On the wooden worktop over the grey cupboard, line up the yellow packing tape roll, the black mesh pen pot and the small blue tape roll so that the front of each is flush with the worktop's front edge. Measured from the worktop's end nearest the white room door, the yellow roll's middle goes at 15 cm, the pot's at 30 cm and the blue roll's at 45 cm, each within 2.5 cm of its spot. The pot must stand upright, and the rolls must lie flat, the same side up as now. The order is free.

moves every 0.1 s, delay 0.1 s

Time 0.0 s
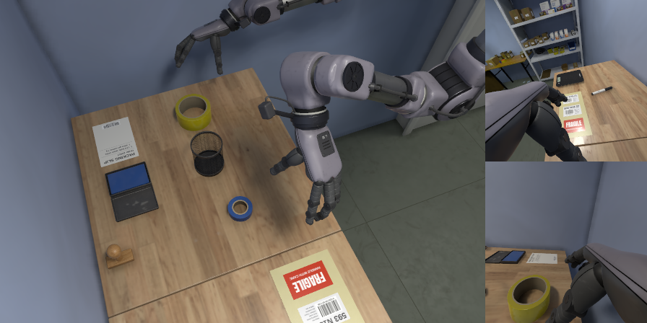C558 R468701456479582447403476502096t515488623i526605624m505606625r484606622l460602603e580652498 L524665337469594484441494581096t515512623i526395624m505394625r484394622l460398603e600648384

hold
R495501498498501498500t500503501i500497501m500496500r500496500l501497501
R488504495495503495500t500507501i499493501m500493500r501493500l501495503
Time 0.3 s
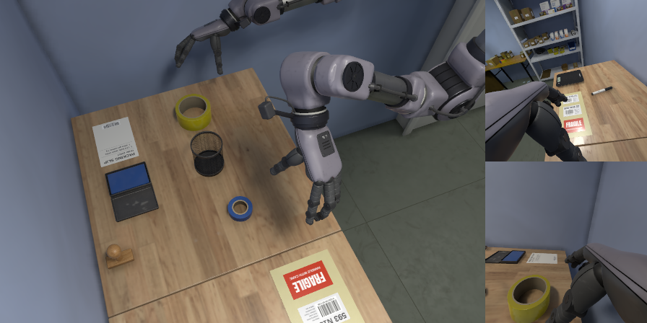C558 R468702456479582447403476502096t515488623i526605624m505606625r484606622l460602603e580652498 L524665337469594484441494581096t515512623i526395624m505394625r484394622l460398603e600648384

R480506492492505493500t500510501i499490501m500490500r501490500l502493503
R476508489490506491500t500511500i499490500m500489500r501490500l501494503
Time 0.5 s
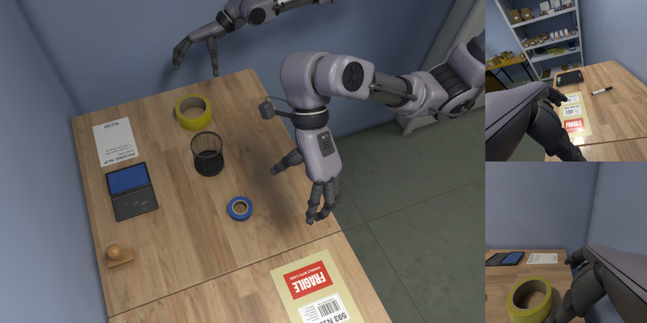C558 R465703455481580444402481506093t515493624i525600626m505601625r484601622l461598605e577652497 L524665337469594484441494581096t515512623i526395624m505394625r484394622l460398603e600648384

R477508490490505490500t500511500i499490500m500489500r501489500l501495502
R482506493493504493500t500511500i499490500m500489500r501489500l501495502
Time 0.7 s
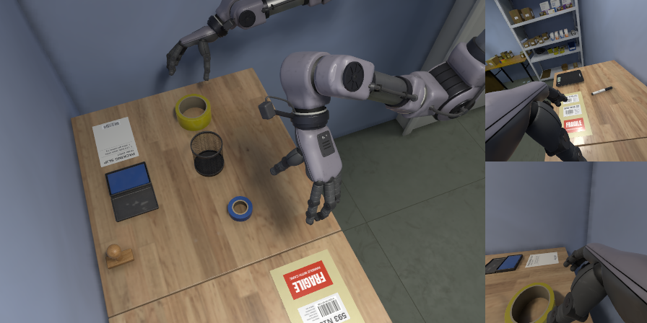C558 R459704452484577438401489511079t515500624i525593626m505594625r485594622l462594607e570651494 L524665337469594484441494581096t515512623i526395624m505394625r484394622l460398603e600648384

R489505496496503495500t500511500i499489500m500489500r501489500l502493502
R495503497497502497500t500511500i499490500m500489500r501489500l502491502
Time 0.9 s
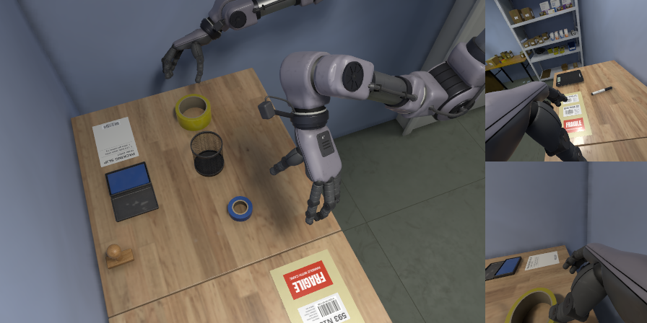C558 R456705451486575435401494514070t515505624i524589626m505589625r485589622l462592608e564650493 L524665337469594484441494581096t515512623i526395624m505394625r484394622l460398603e600648384

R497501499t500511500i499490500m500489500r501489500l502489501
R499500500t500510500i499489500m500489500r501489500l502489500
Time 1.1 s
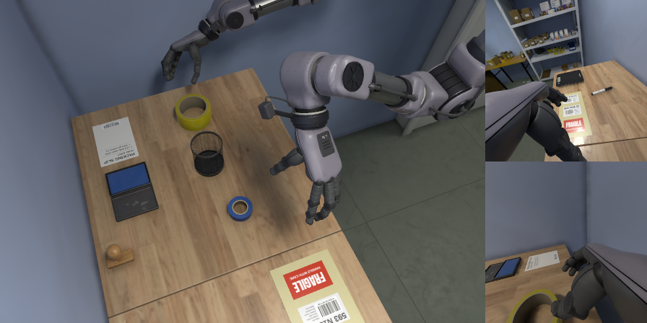C558 R455706450487573433401497516053t515513624i524581626m505581625r486581622l464585609e562649492 L524665337469594484441494581096t515512623i526395624m505394625r484394622l460398603e600648384

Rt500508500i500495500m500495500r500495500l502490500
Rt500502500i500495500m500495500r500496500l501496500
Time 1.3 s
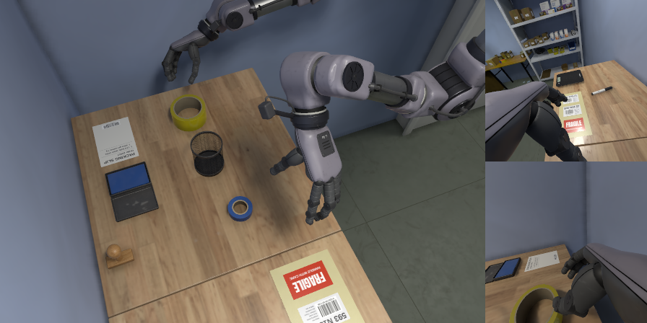C558 R455706450487573433401497516040t515519624i523574626m505574625r487574622l465578609e562649492 L524665337469594484441494581096t515512623i526395624m505394625r484394622l460398603e600648384

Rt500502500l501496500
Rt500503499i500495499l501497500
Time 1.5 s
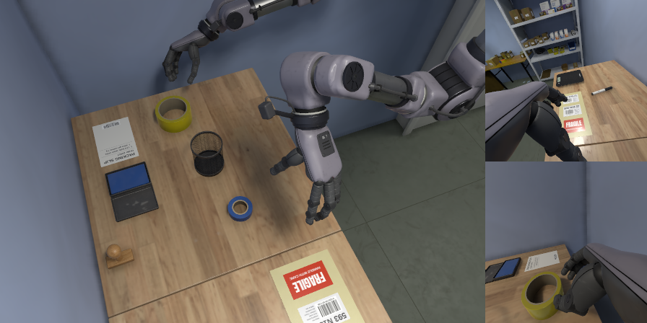C558 R455706450487574434401497516037t515521624i523572626m505572625r487573622l466575609e562649492 L524665337469594484441494581096t515512623i526395624m505394625r484394622l460398603e600648384

R497505495t500499500i500499500l500500499
R494511489t500501500i500501500m500501500l500499500
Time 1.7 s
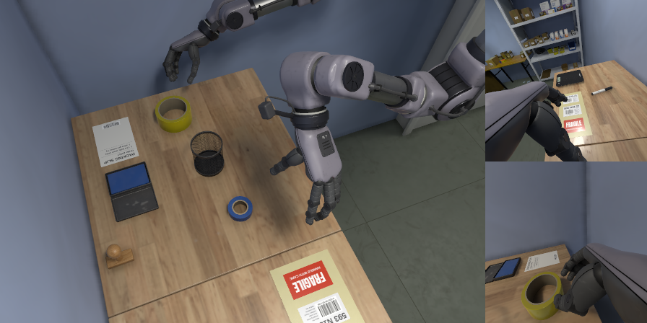C558 R455706450487574434401497516033t515522624i523570625m505571625r487572622l467573609e562649492 L524665337469594484441494581096t515512623i526395624m505394625r484394622l460398603e600648384

R491518482i500501500m500501500
R490524477t500500501i500499500m500499500r500499500
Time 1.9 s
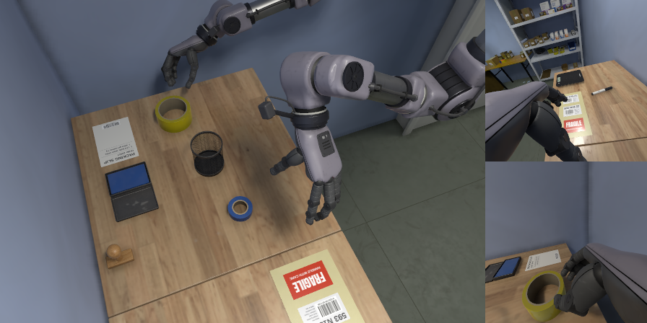C558 R453709446487573433401497516034t515522624i523571626m505571625r487572622l466573609e560648490 L524665337469594484441494581096t515512623i526395624m505394625r484394622l460398603e600648384

R491524477t500503500i500498500m500497500r500498500l501497500
R493522480t500505499i500497499m500498499r500495500l501495500
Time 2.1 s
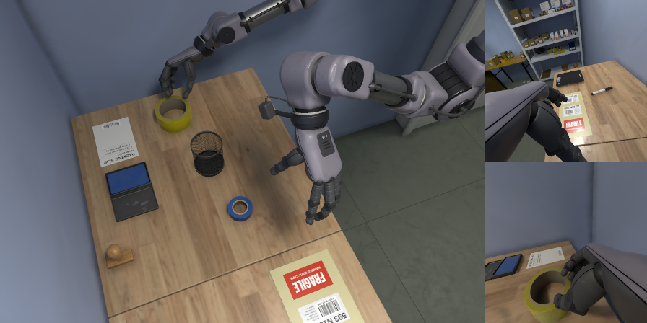C558 R450714441486573433401496516033t515522625i523570625m505569624r487571622l467572609e554645485 L524665337469594484441494581096t515512623i526395624m505394625r484394622l460398603e600648384

R502524485t501517496i499491498m500500502
R509525489t502527491i499486496m500502504r501494500l501494500
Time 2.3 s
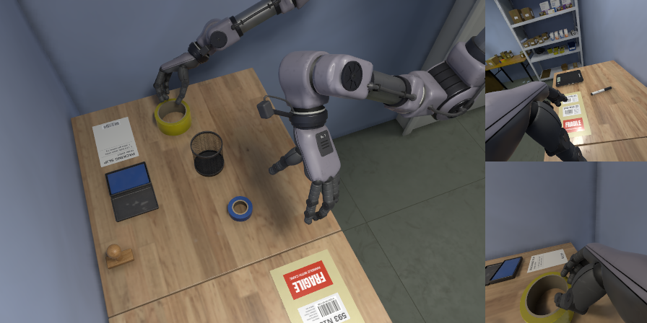C558 R446715437484573433402494516023t515525624i522568625m505559617r487568622l467569609e548641481 L523665337469594484441494581096t515512623i526395624m505394625r484394622l460398603e600647384

R514523493t502526490i499486496l501496500
Rt503526488i499485495m500505509r500496500l501496500
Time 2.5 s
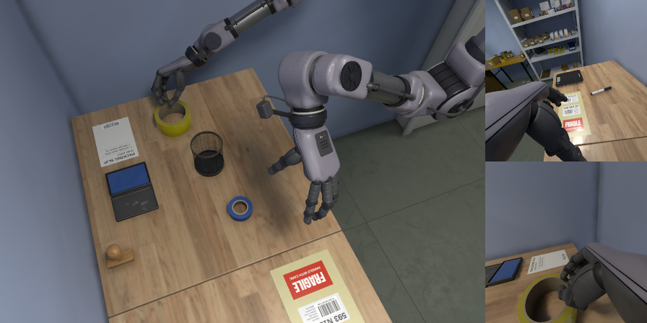C558 R444716436483573434402493517000t516542619i522559623m505552613r488565622l468566609e543638479 L523665337469594484441494581096t515512623i526395624m505394625r484394622l460398603e600647384

Rt502516492m500507510r500496500l501496500
Rt501507498i499493498m500508511r500496500l501496500
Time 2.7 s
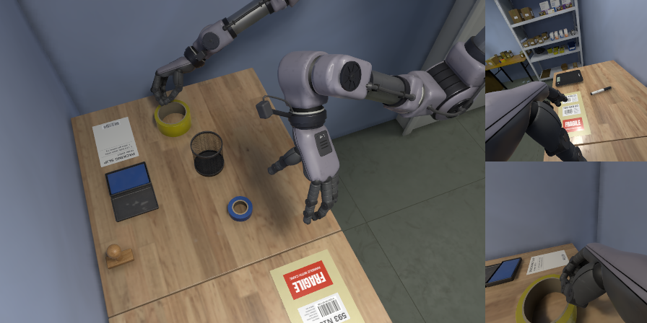C558 R444716436483573434402492517000t517549617i521557622m505551612r488563622l468564609e542637479 L523665337469594484441494581096t515512623i526395624m505394625r484394622l460398603e600647384

Rt500500501i500495499m500509512r500496500l501496500
Rt499492504i500499501m500510513r500496500l501497500
Rt499486505i500503502m500512513
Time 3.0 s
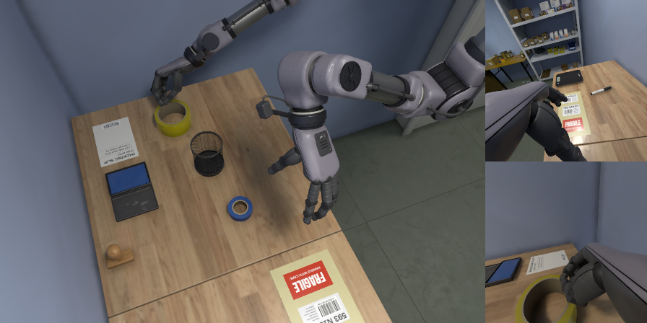C558 R444716436483573434402492516000t517549617i521557623m505550612r488560622l469561609e541637478 L523665337469594484441494581096t515512623i526395624m505394625r484394622l460398603e600648384

Rt499487504m500512513r500498500l500498500
Rt499492503i500502501m500512513r500498500
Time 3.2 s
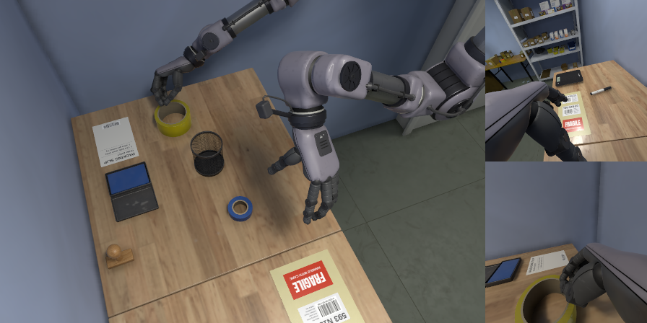C558 R444716436483574434402492516000t516546619i521557624m505549612r488558622l469559609e541637478 L523665337469594484441494581096t515512623i526395624m505394625r484394622l460398603e600648384

Rt501513495i499492497m500509511
Rt503529487i499484493m500506510l500499500
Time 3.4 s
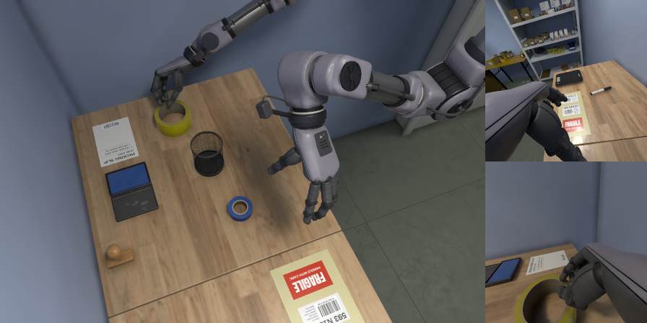C558 R443716436483574434402492516004t515535623i522559625m505549612r488557622l470558609e541637478 L523665337469594484441494581096t515512623i526395624m505394625r484394622l460398603e600648384

Rt504532483i499483492m500504509
Rt502518490i499490495m500506510
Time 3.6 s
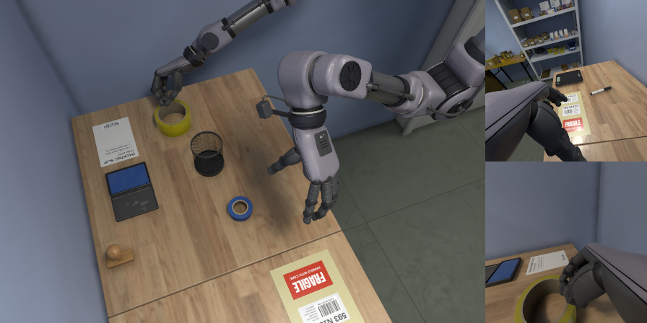C558 R443716436483574434402492516000t516545620i521554623m505548612r488556622l470558609e541637478 L523665337468594484441494581096t515512623i526395624m505394625r484394622l460398603e600648384

Rt502509496i499494498m500507511
Rt501503499i500496499m500508512l500499500
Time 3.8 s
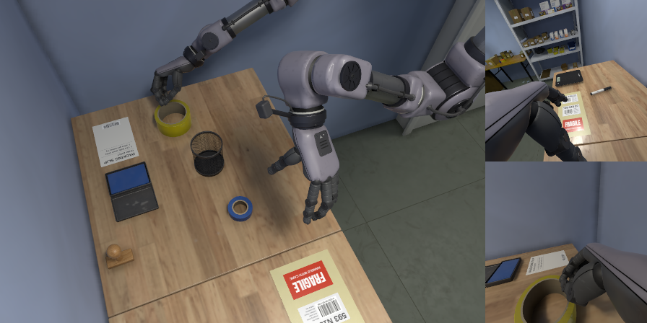C558 R443716436483574434402492516000t516547619i521555623m505548612r488556622l470557609e541637478 L523665337468594484441494581096t515512623i526395624m505394625r484394622l460398603e600648384

Rt503516491i499488495m500505510r500499500
Rt503522487i499484493m500504509
Rm500504509l500499500
hold
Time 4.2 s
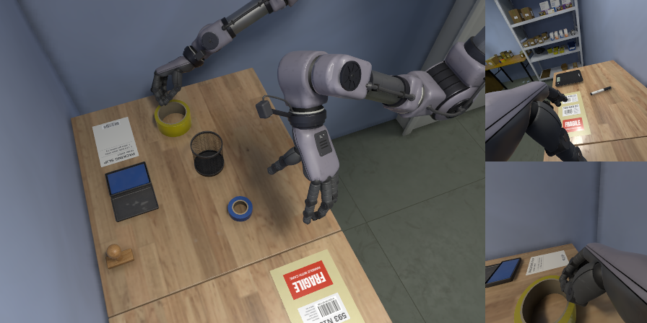C558 R443716436483574434402492516000t516547619i521555623m505548613r489555622l470556609e541637478 L522665337468594484441494581096t515512623i526395624m505394625r484394622l460398603e600648384

Ri499484493
hold
Rm500504509r500499500
Rt504521488
hold
Rl500499500
R515512498499499497500t503514492i499488494m500506510r500502500l500502500
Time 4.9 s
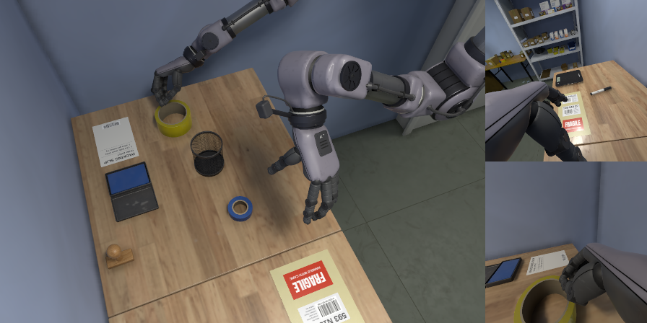C558 R443716436484574434402493516000t516549618i521555624m505547612r489554622l470556609e541637478 L523665337468594484441494581096t515512623i526395624m505394625r484394622l460398603e600648384

R505499500500500499500t501496501i500501499m500514512r499509500l499507500
R500483500t499478505i501513501m500522512r499514500l498510500
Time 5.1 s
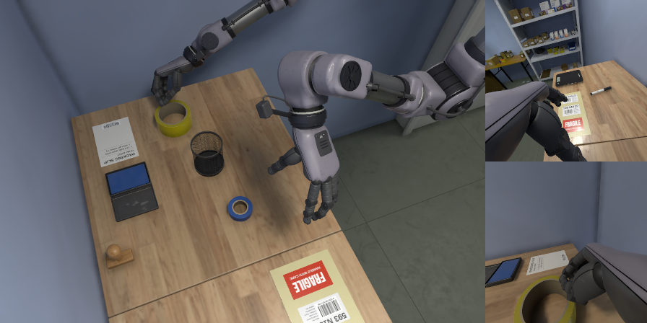C558 R443716436484574434402493516000t516549619i521555624m505547613r489554622l470555609e541637478 L523665337469594484441494581096t515512623i526395624m505394625r484394622l460398603e600648384

R498468501499500500500t499474506i501515502r499511500l497513500
R495459510499500500500m500514503r499510500l498510500
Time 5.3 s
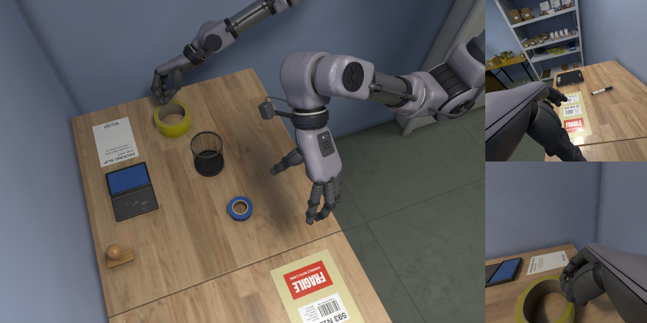C558 R444714436485574435401494516000t516544620i521558624m505557622r488561622l469561609e544639479 L524665337469594484441494581096t515512623i526395624m505394625r484394622l460398603e600648384

R495460519499500498500l499507500
R495467520499500497500m500502500
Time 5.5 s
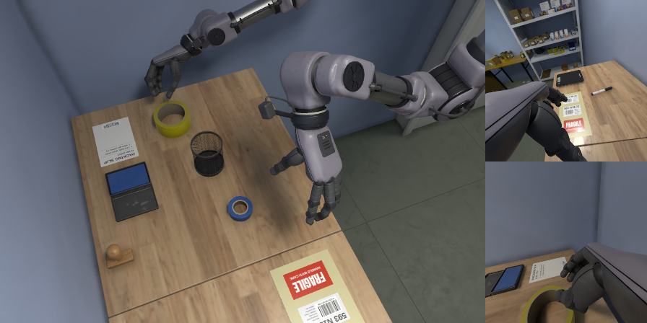C558 R443704437485574434401494516028t515526624i522569626m505569625r487568622l467569609e549642481 L524665337469594484441494581096t515512623i526395624m505394625r484394622l460398603e600648384

R496477514
R498488508
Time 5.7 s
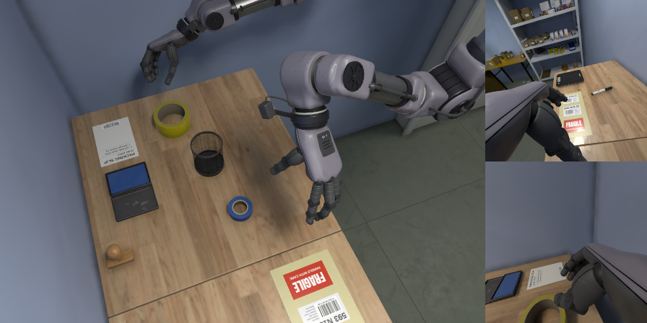C558 R442697442486574434401496516033t515523625i523571626m505571625r487571622l467571609e550644485 L524665337469594484441494581096t515512623i526395624m505394625r484394622l460398603e600648384

R499496503
hold
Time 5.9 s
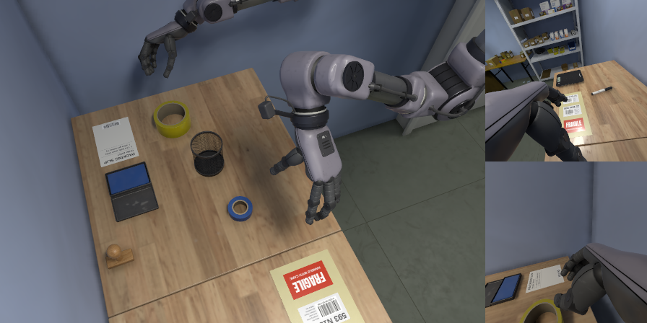C558 R441694444487574434401496516033t515522625i523571626m505571625r487571622l467572609e551644487 L524665337469594484441494581096t515512623i526395624m505394625r484394622l460398603e600648384

hold
hold
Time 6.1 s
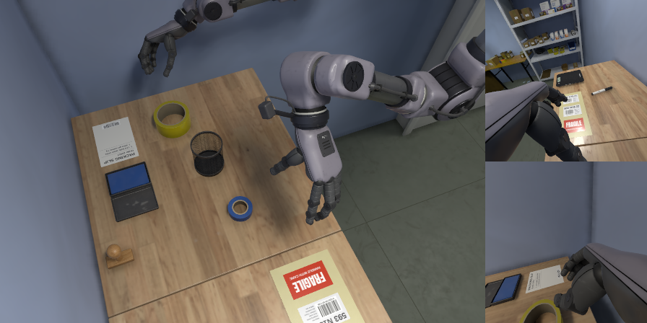C558 R441693444487574434401496516033t515522625i523571626m505571625r487571622l467572609e550644487 L524665337469594484441494581096t515512623i526395624m505394625r484394622l460398603e600648384

R500504500e500503500 L500504500e500503500
R500511500e500511500 L500511500e500511500
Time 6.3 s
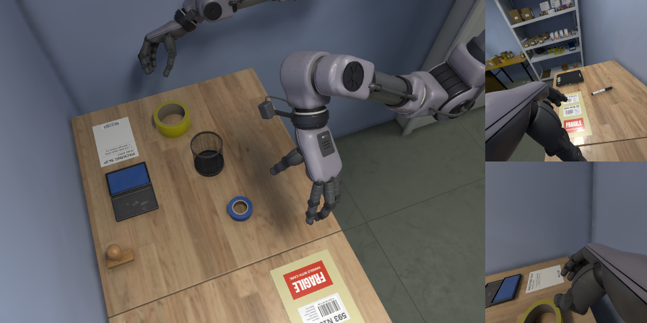C558 R441693444487574434401496516033t515522625i523571626m505571625r487571622l467572609e550644487 L524665337469594484441494581096t515512623i526395624m505394625r484394622l460398603e600648384

R501519500e500518500 L500519500e500518500
R501524500e499520500 L500524500e501521500
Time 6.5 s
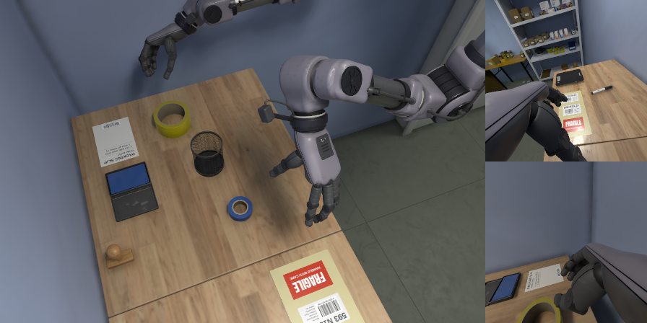C558 R441697444487574434401496516033t515522625i523571626m505571625r487571622l467572609e550646487 L524669337469594484441494581096t515512623i526395624m505394625r484394622l460398603e600650384

R500526500e499520500 L500525500e502521500
R500523500e499519500 L500523500e501521500
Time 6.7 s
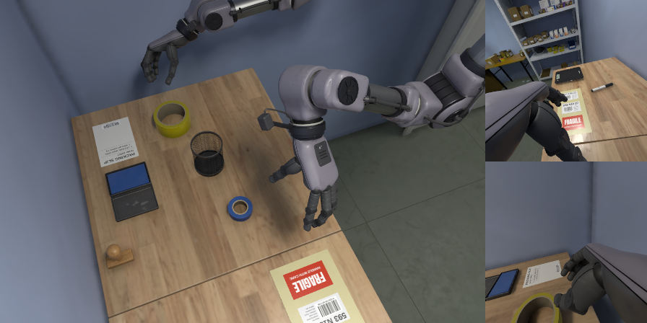C558 R441702444487574434401496516033t515522625i523571626m505571625r487571622l467572609e550650487 L524674337469594484441494581096t515512623i526395624m505394625r484394622l460398603e600654384

R500518500e500521500 L500518500e500520500
R500509500e501517501 L500509500e498516500
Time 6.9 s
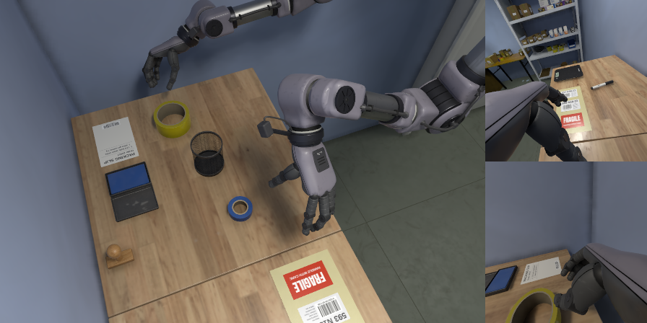C558 R441707444487574434401496516033t515522625i523571626m505571625r487571622l467572609e550655487 L524679337469594484441494581096t515512623i526395624m505394625r484394622l460398603e600659384

L500502500
hold
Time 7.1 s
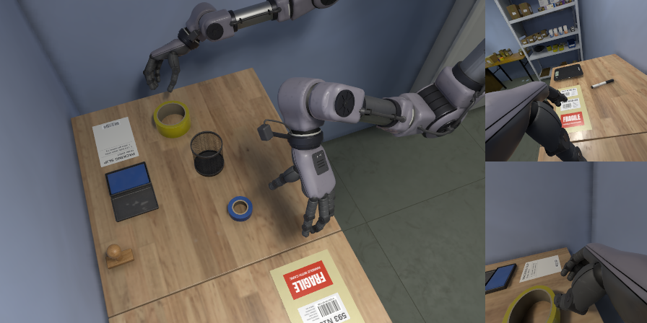C558 R441708444487574434401496516033t515522625i523571626m505571625r487571622l467572609e551659487 L524680337469594484441494581096t515512623i526395624m505394625r484394622l460398603e600662384

hold
hold
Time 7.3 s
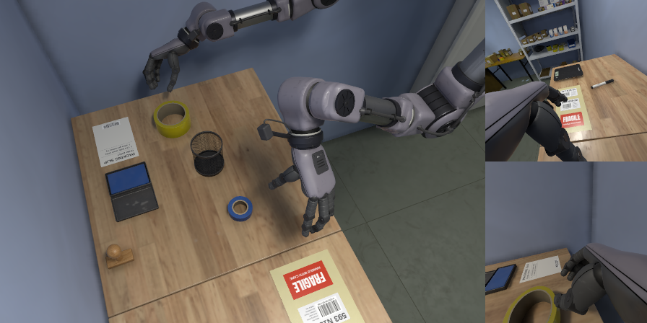C558 R441708444486574434401496516033t515522625i523571626m505571625r487571622l467572609e551659487 L524680337469594484441494581096t515512623i526395624m505394625r484394622l460398603e600663384

R498506493
R495511485
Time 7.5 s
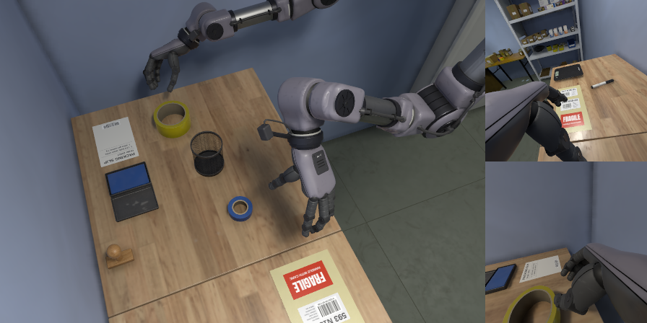C558 R441709444486574434401496516033t515522625i523571626m505571625r487571622l467572609e551659487 L524680337469594484441494581096t515512623i526395624m505394625r484394622l460398603e600663384

R494517478
R493522475t500502499i500498499m500499500r500498500l500498500
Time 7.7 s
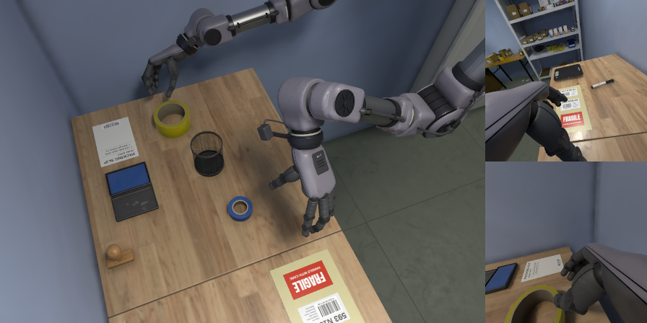C558 R440711440487574434401496516033t515522625i523571626m505571625r487571622l467572609e549658484 L524680337469594484441494581096t515512623i526395624m505394625r484394622l460398603e600663384

R494522477m500498500
R496518482t500503500i500497500m500499500
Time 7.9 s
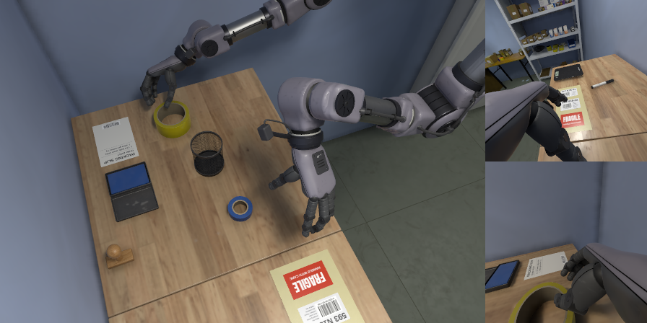C558 R438717434487574434401496516032t515523624i522570625m505570625r487571622l467571609e544654480 L524680337469594484441494581096t515512623i526395624m505394625r484394622l460398603e600663384

R498514489t500504500i500497500m500496500r500496500l501497500
R499509493t500509498i500496499m500498499
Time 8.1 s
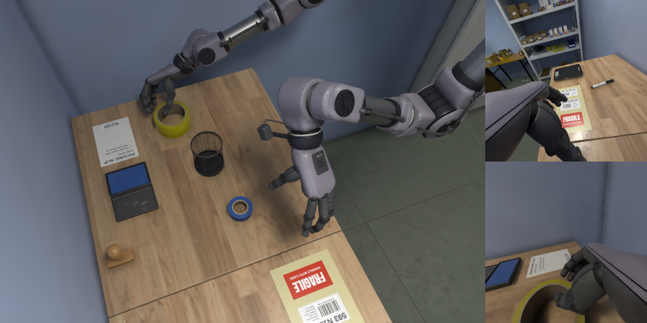C558 R438720431487574434401496516029t515525624i522568625m505569625r487569622l467570609e540650476 L524680337469594484441494581096t515512623i526395624m505394625r484394622l460398603e600663384

R499504497t499500500i500499500m500499500r500499500l500499500
Rt500502500i500499500m500499500r500499500l500499500
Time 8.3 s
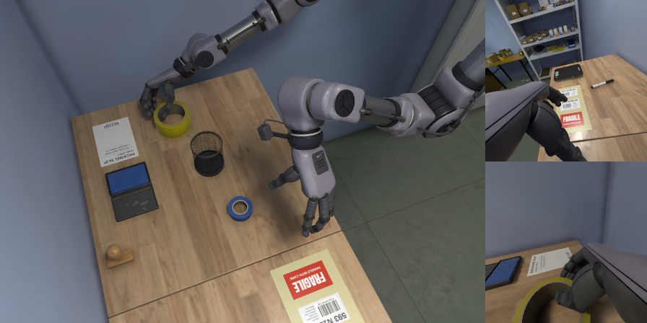C558 R437722429486574434401496516022t515530623i522566625m505567625r487567622l468568609e537648474 L524680337469594484441494581096t515512623i526395624m505394625r484394622l460398603e600663384

R500500500t501512497i499493499m500496500
Rt500499500i500500501m500499500r500498500l500498500
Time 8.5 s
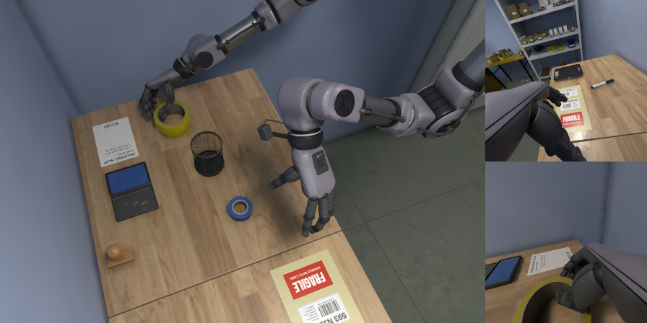C558 R437722429487574434401496516024t515528624i522566625m505568625r487567622l468568609e536647474 L524680337469594484441494581096t515512623i526395624m505394625r484394622l460398603e600663384

Rt500500501i500498501m500497501r500495500l501495500
Rt499493502i500498501m500496501r500495500l501495500
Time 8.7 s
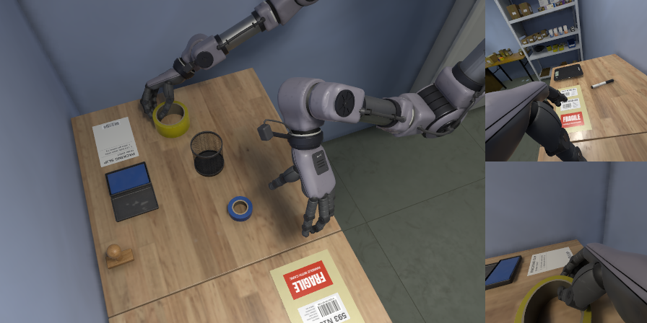C558 R437722429487574434401496516016t515533623i522563625m505565625r488566622l468567609e536647474 L524680337469594484441494581096t515512623i526395624m505394625r484394622l460398603e600663384

Rt500496501i499494500r500494500l501495500
Ri499493499m500494499r500494500l501495500
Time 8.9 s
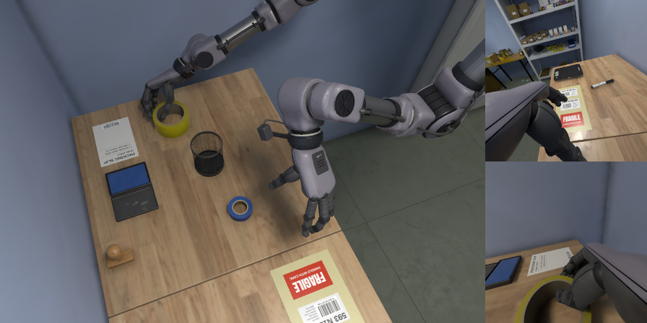C558 R437722429487574434401496516018t515530624i522562626m505563626r488562622l469563609e536647474 L524680337469594484441494581096t515512623i526395624m505394625r484394622l460398603e600663384

Ri499493499m500494499r500494500l501495500
Ri499494500m500494500r501494500l501494500
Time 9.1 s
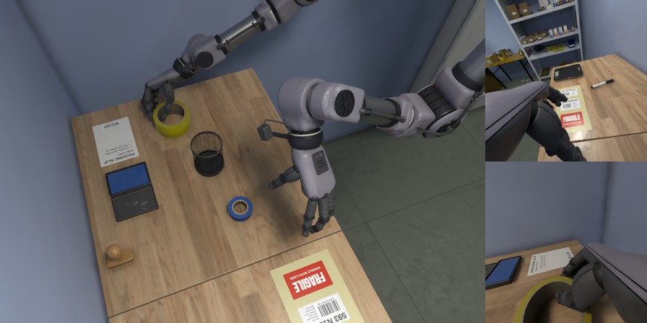C558 R437722429486574434401496516016t515528624i521558625m505560625r488558622l469560610e536647474 L524680337469594484441494581096t515512623i526395624m505394625r484394622l460398603e600663384

Ri500495500m500495500r501494500l501494500
Ri500495500m500495500r500495500l501494500
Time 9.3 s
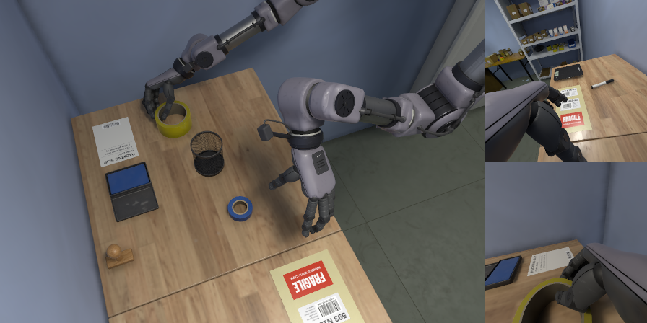C558 R437722429487574434401496516013t515528624i521555626m505556625r489555622l470557610e536647474 L524680337469594484441494581096t515512623i526395624m505394625r484394622l460398603e600663384

Rt500504499i500497499m500499499
Rt501518495i499491496m500497498r500496500l501495500
